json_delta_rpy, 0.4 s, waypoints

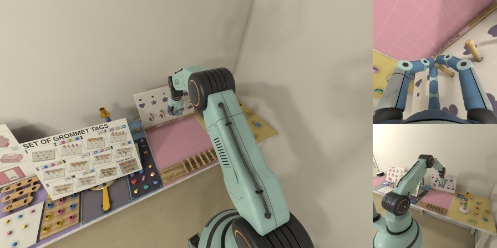R 674 -41 949, 20 1 -98, 93 30 19, 8, tips 0 -9 143, 13 4 145, -13 4 145. Base. Head -25 47. Camera 42 176 1562, 62 -29 -73, -42 -91 0

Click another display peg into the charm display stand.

{"arm": {"position": {"x": 17.2, "y": 0.0, "z": 0.7}, "grip": 0.00, "thumb": {"thumb_x": 0.0, "thumb_y": 7.0, "thumb_z": -4.0}, "index": {"index_x": -18.0, "index_y": -5.0, "index_z": -10.0}, "middle": {"middle_x": 18.0, "middle_y": -6.0, "middle_z": -10.0}}, "base": {"forward": 0.0, "left": -0.1, "turn_left": 0.0}, "head": {"pan": 0.4, "tilt": -0.1}}
